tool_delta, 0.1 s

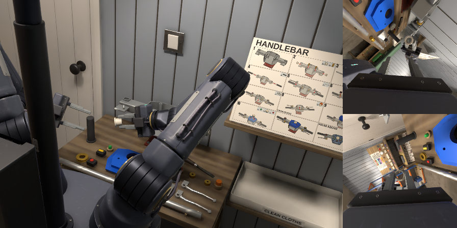R -125 645 1030, -88 33 35, 18 90 -40, 27. L -251 616 976, 95 32 -1, 26 -77 59, 50. Base. Camera 850, 4 50 86, 100 -9 0

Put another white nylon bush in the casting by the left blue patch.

R505499485510519525473 L500500500500500500500
